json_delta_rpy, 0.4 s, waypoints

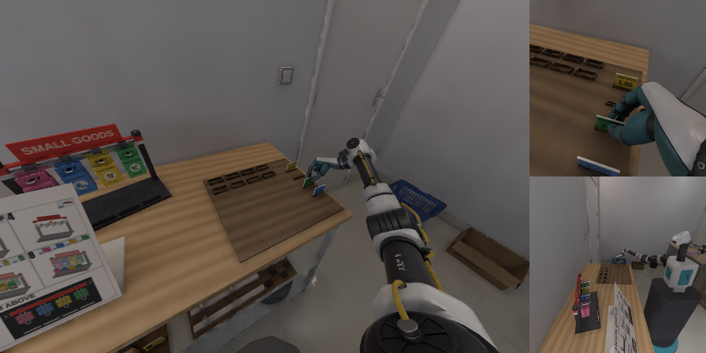R 534 -567 55, 9 50 -86, 100 -5 8, 4, tips 15 37 125, 24 56 126, 6 57 125, -10 40 66, -22 39 59. Base. Head -31 33. Camera 127 -52 539, 65 -43 -62, -51 -86 6

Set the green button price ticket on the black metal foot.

{"arm": {"position": {"x": 1.5, "y": 1.9, "z": 11.5}, "rotation": {"roll": 0.1, "pitch": 0.3, "yaw": 0.0}, "grip": 0.00, "thumb": {"thumb_x": 0.4, "thumb_y": 6.3, "thumb_z": -2.2}, "index": {"index_x": -0.5, "index_y": -5.5, "index_z": -1.6}, "middle": {"middle_x": 0.1, "middle_y": -4.2, "middle_z": -1.1}, "ring": {"ring_x": 0.0, "ring_y": 0.1, "ring_z": -0.4}, "little": {"little_x": 0.4, "little_y": 0.1, "little_z": -0.8}}, "base": {"forward": -0.1, "left": 0.0, "turn_left": -0.1}}
